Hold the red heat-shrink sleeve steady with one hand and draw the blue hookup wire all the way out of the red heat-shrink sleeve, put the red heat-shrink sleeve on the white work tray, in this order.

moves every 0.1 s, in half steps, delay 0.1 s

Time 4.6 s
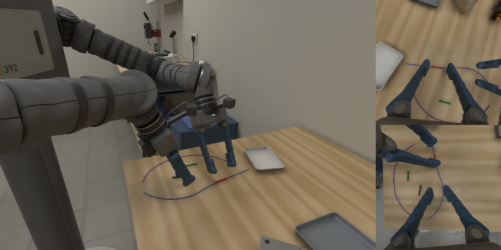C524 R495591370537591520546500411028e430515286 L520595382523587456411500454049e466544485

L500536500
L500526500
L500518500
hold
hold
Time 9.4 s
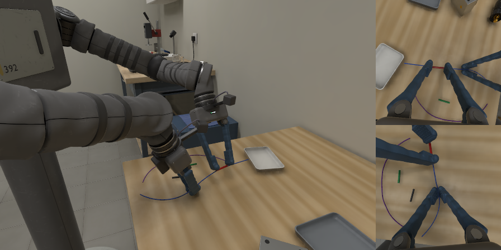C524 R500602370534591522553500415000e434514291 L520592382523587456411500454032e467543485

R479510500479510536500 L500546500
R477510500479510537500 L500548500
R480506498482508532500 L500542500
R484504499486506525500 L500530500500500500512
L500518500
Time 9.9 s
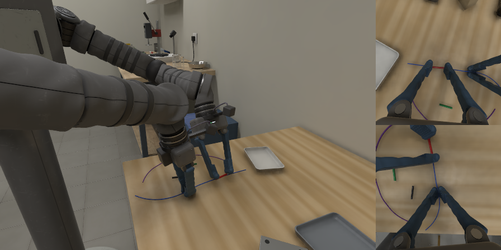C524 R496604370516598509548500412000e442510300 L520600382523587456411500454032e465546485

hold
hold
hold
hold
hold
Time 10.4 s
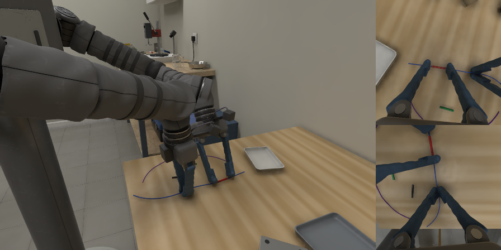C524 R495604370509599505547500412000e444509303 L520602382523587456411500454044e465547484

L500502500
L500504500
hold
hold
L500502500
hold
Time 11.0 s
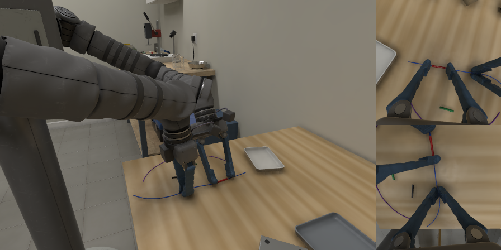C524 R495604370509599505547500412000e444509304 L520603382523587456411500454044e464547484

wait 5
L501502496
L500502494
hold
hold
hold
L501502498500500500489
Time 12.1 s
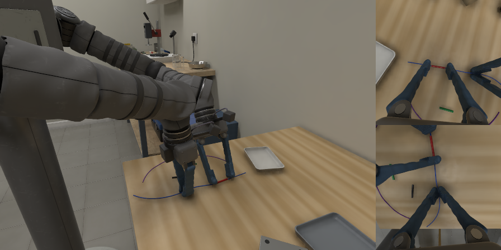C524 R495604370509599505547500412000e444509303 L520603382523587456411500454044e465547484

L501502498
hold
hold
hold
hold
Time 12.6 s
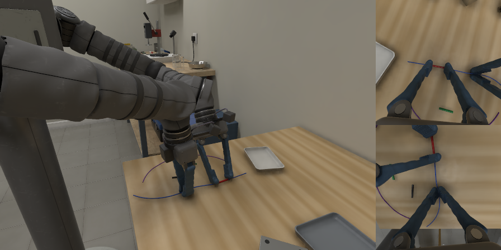C524 R495604370509599505547500412000e444509303 L520603381523587456411500454033e465547483

hold
L500502500500500500509
hold
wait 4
L499502498502500501500
L499502498507500504500
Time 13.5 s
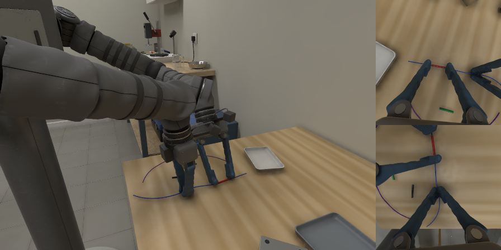C524 R495604370509599505547500412000e444509303 L520603382523587456411500454042e465547483

L499504498515502506500
L499504498520504510500
L499504498522504511500
L498504499522504511500
L500504500517502507500
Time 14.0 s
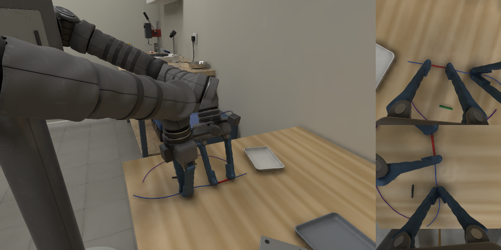C524 R495604370509599505547500412000e444509304 L520603381518592465411500455042e467544478

hold
hold
L500502500502500501500
hold
hold
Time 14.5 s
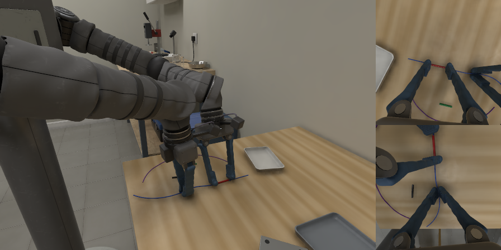C524 R495604370509599505547500412000e444509304 L520603381515594470410500456042e469542473

hold
L500502500500506500500
L501502498500510500500
L501502498500512500500
L501502498500510500500
hold
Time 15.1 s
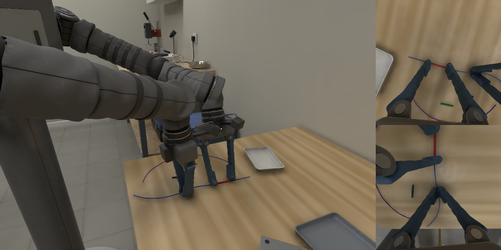C524 R495604370509599505547500412000e444509303 L520603381513594470408500460042e469541473

hold
hold
L501502498498502499491
hold
hold
L501502498500500500500
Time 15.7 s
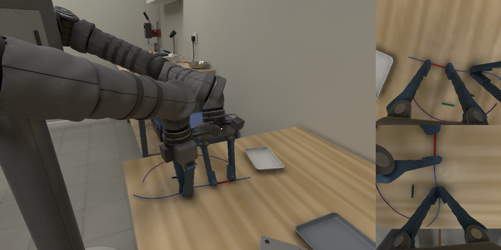C524 R495604370509599505547500412000e444509303 L520603381513594469408500462042e469542473

hold
L500502500
hold
hold
R493500496
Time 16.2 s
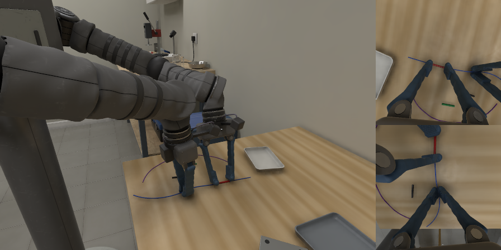C524 R495604370509599505547500412000e444509303 L520604381513594469408500462033e469542473

R485502494
R473500486
R464500481
R464500481
R470500483 L500500500500500500509
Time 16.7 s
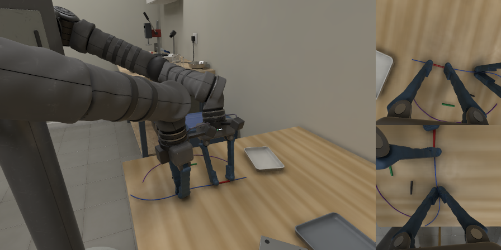C524 R492604369510599505547500412000e442508301 L520604381513594469408500462033e469542473

hold
R491500495
hold
hold
hold
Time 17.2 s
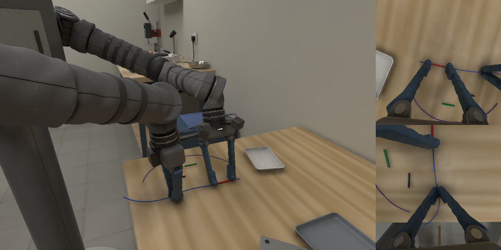C524 R488604367510599505547500412000e440508298 L520603381513594469408500462042e469542473

hold
L498498499504496501500
L499492502508492502500
L499488504512490503500
L501486504513488506500
L499488504
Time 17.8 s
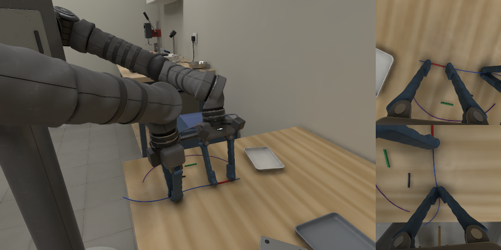C524 R488604367509599505547500412000e440508298 L520603381512595472409500459042e470540472

hold
L499498502
hold
hold
hold
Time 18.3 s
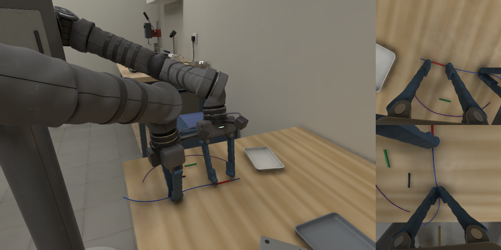C524 R488604367509599505547500412000e440508298 L520601382511597477410500456042e471538469

L503502497502512501500
L506504493504524501500
L506506493504524501500
L503508497
L501510498
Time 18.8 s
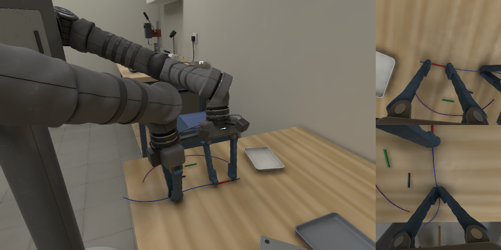C524 R488604367509599505547500412000e440508298 L521602381509597477406500465042e471538467

L500512500
hold
L500508500
hold
hold
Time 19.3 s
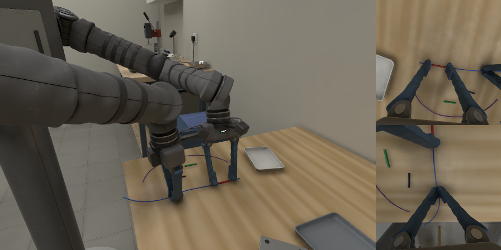C524 R488604367509599505547500412000e440508298 L521604381508597477406500466042e471539466

L500502500500500500490
hold
hold
L500502500
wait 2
R491498495
R479498492
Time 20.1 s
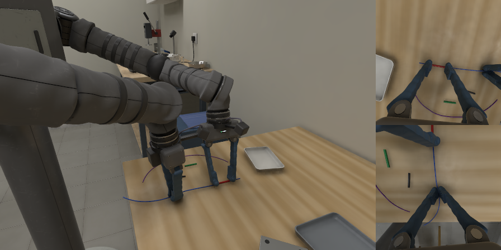C524 R488604367509599505547500412000e440508298 L521604381508597477406500466036e471539466

R458496481501500498500
R437494473501500496500
R417490465502502494500
R405488462504500493500
R403488461
